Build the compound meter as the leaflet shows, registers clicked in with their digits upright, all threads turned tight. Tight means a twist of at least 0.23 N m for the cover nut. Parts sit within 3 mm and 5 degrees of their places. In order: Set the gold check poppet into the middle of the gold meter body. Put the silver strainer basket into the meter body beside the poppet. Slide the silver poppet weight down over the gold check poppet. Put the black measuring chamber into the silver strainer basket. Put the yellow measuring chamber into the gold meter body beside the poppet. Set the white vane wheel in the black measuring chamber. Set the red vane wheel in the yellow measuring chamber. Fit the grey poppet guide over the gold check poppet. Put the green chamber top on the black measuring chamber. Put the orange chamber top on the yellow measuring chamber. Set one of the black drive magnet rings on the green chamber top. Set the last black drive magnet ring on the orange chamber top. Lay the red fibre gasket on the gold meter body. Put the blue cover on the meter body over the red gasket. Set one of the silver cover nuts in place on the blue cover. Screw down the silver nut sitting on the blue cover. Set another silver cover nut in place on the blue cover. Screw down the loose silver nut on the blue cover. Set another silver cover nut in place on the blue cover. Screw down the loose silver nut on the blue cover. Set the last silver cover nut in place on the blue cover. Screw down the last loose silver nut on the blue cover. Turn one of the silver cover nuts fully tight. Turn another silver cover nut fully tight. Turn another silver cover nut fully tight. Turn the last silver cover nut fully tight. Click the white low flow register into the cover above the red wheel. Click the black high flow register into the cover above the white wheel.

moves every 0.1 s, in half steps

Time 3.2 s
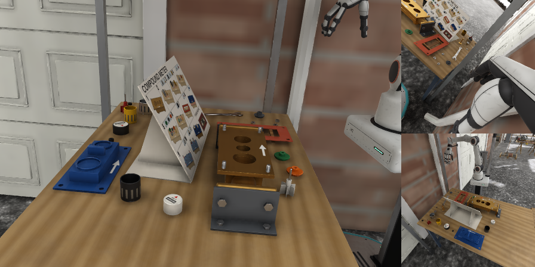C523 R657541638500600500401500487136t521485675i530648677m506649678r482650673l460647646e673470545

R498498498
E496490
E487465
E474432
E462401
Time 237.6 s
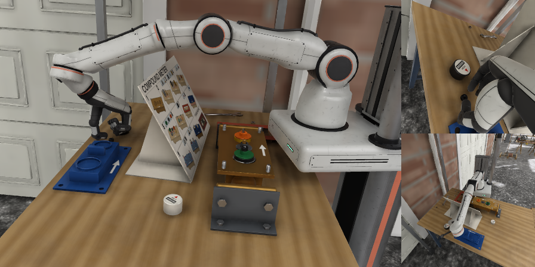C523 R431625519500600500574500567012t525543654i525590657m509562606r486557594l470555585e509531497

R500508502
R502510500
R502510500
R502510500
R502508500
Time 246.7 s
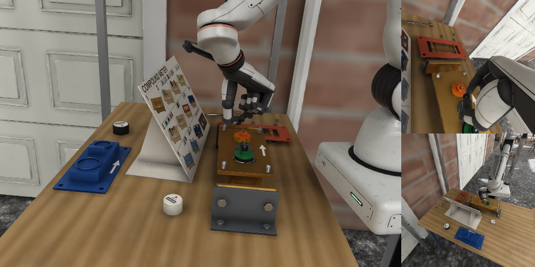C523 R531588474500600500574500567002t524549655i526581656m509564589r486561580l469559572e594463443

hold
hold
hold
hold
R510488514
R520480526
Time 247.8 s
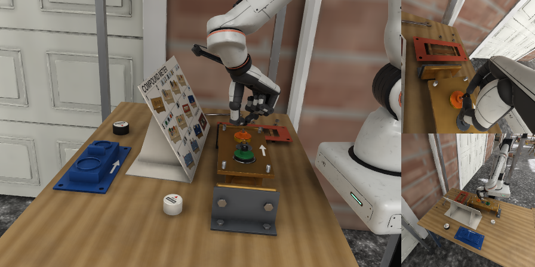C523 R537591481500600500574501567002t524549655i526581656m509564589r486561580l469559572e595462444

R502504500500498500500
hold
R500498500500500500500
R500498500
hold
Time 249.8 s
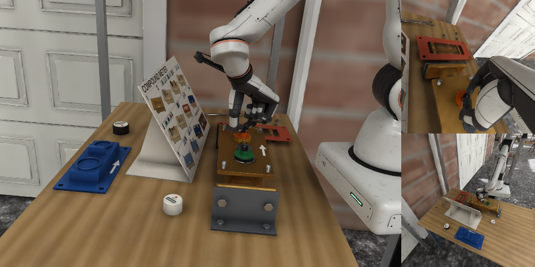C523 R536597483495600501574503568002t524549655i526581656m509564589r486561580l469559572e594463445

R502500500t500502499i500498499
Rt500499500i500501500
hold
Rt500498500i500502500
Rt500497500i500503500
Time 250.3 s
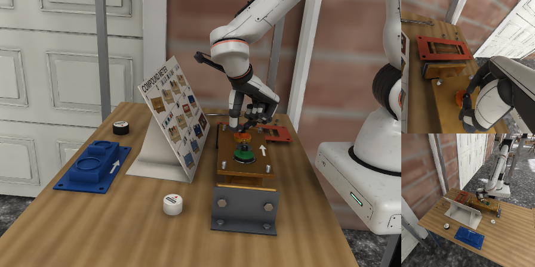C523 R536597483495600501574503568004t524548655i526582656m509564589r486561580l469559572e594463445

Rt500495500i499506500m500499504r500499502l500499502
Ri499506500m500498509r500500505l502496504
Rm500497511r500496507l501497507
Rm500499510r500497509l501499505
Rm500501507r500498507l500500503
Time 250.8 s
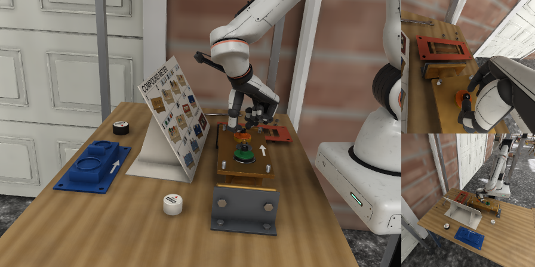C523 R536597483495600501574503568010t524543655i525589656m509561600r486558587l469556578e594463445

R500486500m500500503r500499506l501500502
R500466500m500501503l501500502
R504450498500500498500r500500503l501500502
R506444494498500496500l500500503
R510456490498500494500
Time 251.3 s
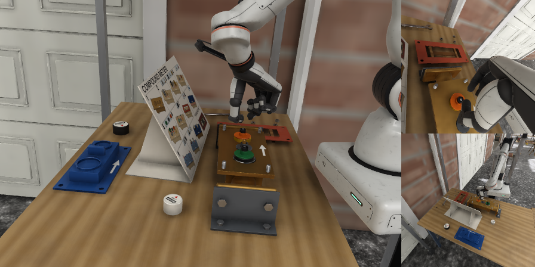C523 R537588482496600501574502568011t524543655i525590656m509562605r486557594l470556582e600461444

R514478484498500494500l500500503
R514494486
R508498492500500496500
hold
hold
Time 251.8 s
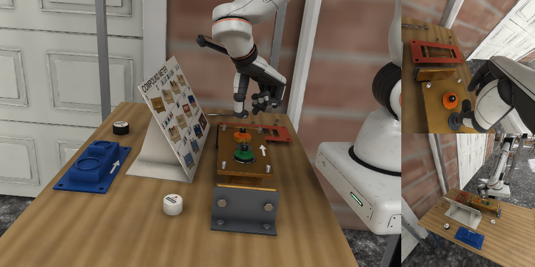C523 R539585479500600500574500568011t524543655i525590656m509562605r486557594l470556584e602461443

hold
hold
R500500502
hold
R500500500
R500500500
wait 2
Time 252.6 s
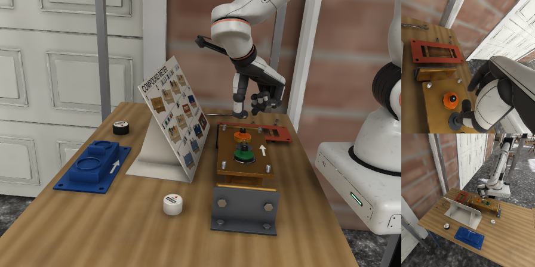C523 R539585480500600500574500567011t524543655i525590656m509562605r486557594l470556584e601461443

Ri500500501
Rt500495507i499508509m499500508
Rt500479519i498525520m498509535
Rt501461522i501544520m498542563
Rt500450513i509546510m499574561
Rt497463503i508531501m501570536
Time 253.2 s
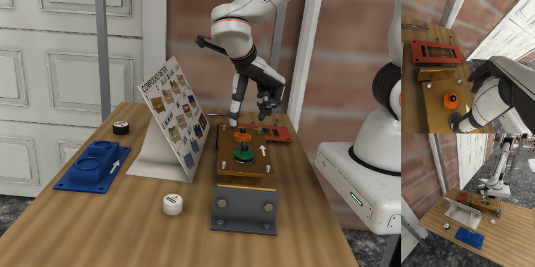C523 R539585480500600500574500568110t525497678i529640679m507615675r486557594l470556584e601461443

Ri508512499m502549509
Rt498493498i503504499m502522500
hold
hold
hold
hold
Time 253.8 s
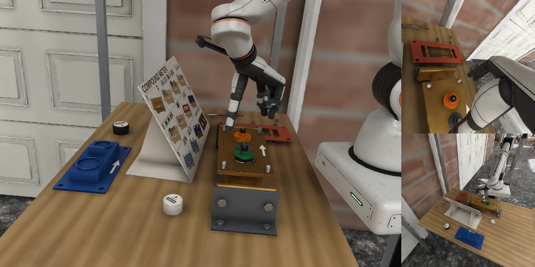C523 R539585480500600500574500568136t522484675i533648677m509649678r486557594l470556584e601461443

R506490522500496500500t500501500i500499500m500498500
R513482548500492500500
R519484574500486500500
R521490594500480500500
R524498604500474500500
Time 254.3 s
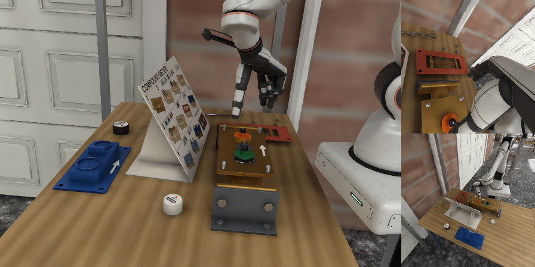C523 R543582498500600499564501577136t522485675i533647677m509648678r486557594l470556585e607460444

R526502606502472500500
R526506606504470500500
R524510604504468502500
R526520604504466500500
R525528600504468500500
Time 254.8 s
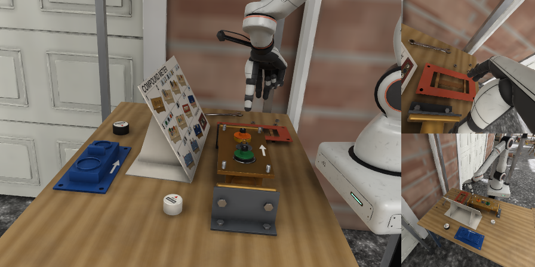C523 R549585523500600498541502591136t522485675i533647677m509648678r486557594l470556585e610460447

R523540596504468500500
R519550590506468502500
R517564578506472502500
R515576562504476502500
R511578540504480500500
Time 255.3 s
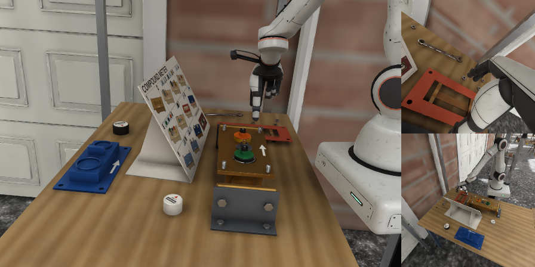C523 R555603548500600498512502599136t522485675i533647677m509648678r486557594l470556585e603463459

R506572522504484500500
R502556508504490502500
R500540500504494502500
R500520498
R500506498
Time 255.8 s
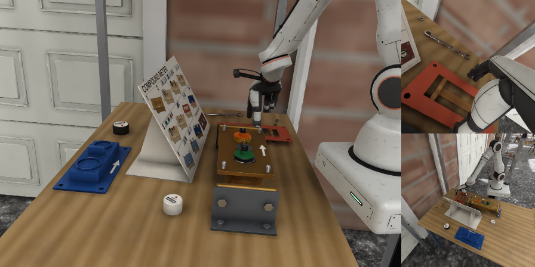C523 R555615550500600499505501600136t522485675i533647677m509647678r486557594l470556585e596467469

hold
hold
hold
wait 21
R500514500
R500528500
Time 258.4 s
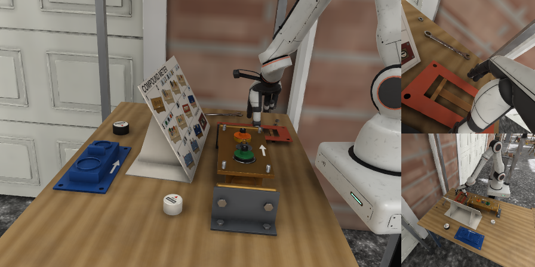C523 R555616550500600500505500600136t522485675i533647677m509648678r486557594l470556585e596467470

R498532500
R498528500
R500520498
R502512498
hold
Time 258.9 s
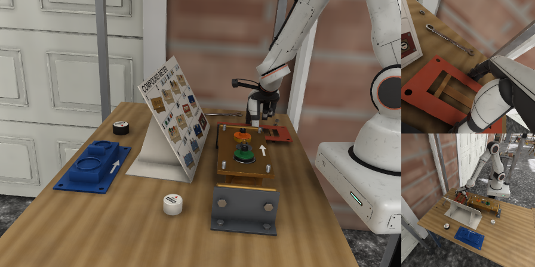C523 R555623550500600500505500600136t522485675i533647677m509647678r486557594l470556585e592470475

hold
hold
hold
hold
R500498498
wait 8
Rt500510501i500492501m500495500
Ri500487501m500490500
Rt499506501i500497501m500488500
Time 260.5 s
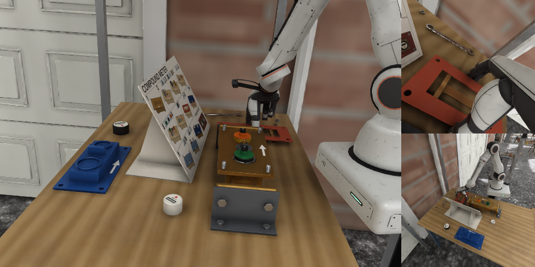C523 R555623550500600500505500600134t522488675i534643677m509644677r486557594l470556585e592470475

R500498498t500508502i500498501m500499500r500500499
Rt500514503i500496502m500498501r500500496l501500497
Rt500520504i500492502m500496501
Rt500518503m500494501r500500496l501501496
Rt500516503i499490502m500492501r500500496l501501496
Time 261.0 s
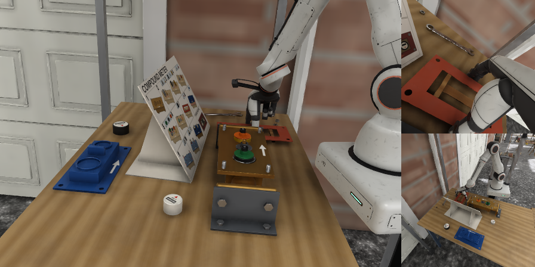C523 R555623550500600500505500600133t521491676i534645677m509645678r486557590l470556581e592470475

Rr500500496
Rt501516503r500500496l500501497
Rr499501496l500501497
hold
Rr500501496l500501497
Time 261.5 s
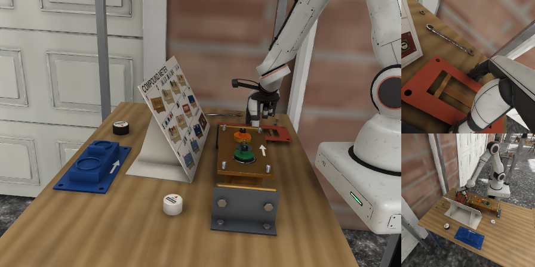C523 R555623550500600500505500600133t522490676i534644678m509645678r486558584l470558576e592470475

hold
Rr500501497l500501497
R500496498
R500486498r499502498
R500466498
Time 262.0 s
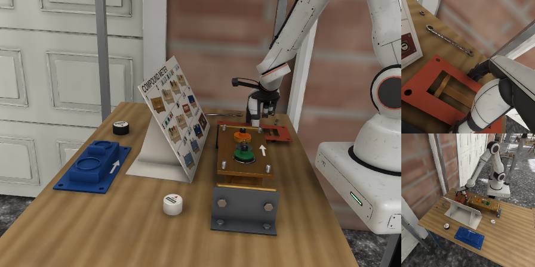C523 R555621550500600500505500600133t522490676i533644678m509644678r486559580l469559573e592470474

R500448498500504500500
R500434492500512500500
R498426482500520500500
R493420464500528500500
R491424448500534498500
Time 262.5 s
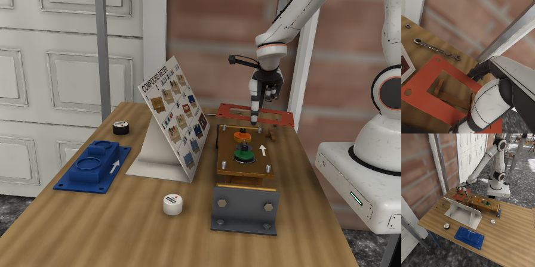C523 R554602545499600501523499597133t522490676i533644678m509644678r486560580l469559573e600463461

R489436436498536498500
R487450430496536500500
R487462426496536500500
R489472426498536498500
R489478430498536498500
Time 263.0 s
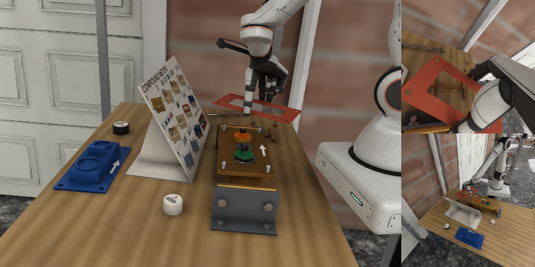C523 R551590526500600502555499584133t522490676i533644678m509644678r486560580l469559573e604461451

R487482430496536500500
R487484432496536500500
R489488432496536498500
R489490430496538500500
R489494430498538500500
